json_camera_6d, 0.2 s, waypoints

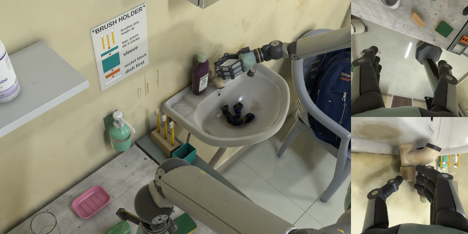R 179 -201 1624, -95 28 14, 13 75 -65, 28, tips 0 -24 145, 23 22 147, 0 22 147, -23 17 146. L -44 320 944, -1 66 75, 53 -63 57, 126, tips 0 76 145, 23 -74 147, 0 -74 147, -23 -74 147. Base. Camera 1259, 1 -66 -75
{"right": {"position": [0.179, -0.201, 1.624], "rotation": [0.283, 0.600, 0.748, 0.128, 0.750, -0.649], "gripper": 0.028, "thumb": [0.000, -0.024, 0.145], "index": [0.023, 0.022, 0.147], "middle": [0.000, 0.022, 0.147], "ring": [-0.023, 0.017, 0.146]}, "left": {"position": [-0.044, 0.320, 0.944], "rotation": [-0.850, -0.401, 0.340, 0.526, -0.634, 0.566], "gripper": 0.126, "thumb": [0.000, 0.076, 0.145], "index": [0.023, -0.074, 0.147], "middle": [0.000, -0.074, 0.147], "ring": [-0.023, -0.074, 0.147]}, "base": [0.000, 0.000, 0.000]}

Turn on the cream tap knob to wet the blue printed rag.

{"right": {"position": [0.180, -0.199, 1.622], "rotation": [0.286, 0.620, 0.730, 0.040, 0.754, -0.656], "gripper": 0.028, "thumb": [0.000, -0.024, 0.145], "index": [0.023, 0.023, 0.147], "middle": [0.000, 0.022, 0.147], "ring": [-0.023, 0.021, 0.146]}, "left": {"position": [-0.043, 0.320, 0.944], "rotation": [-0.850, -0.402, 0.339, 0.526, -0.634, 0.567], "gripper": 0.126, "thumb": [0.000, 0.076, 0.145], "index": [0.023, -0.074, 0.147], "middle": [0.000, -0.074, 0.147], "ring": [-0.023, -0.074, 0.147]}, "base": [0.000, 0.000, 0.000]}
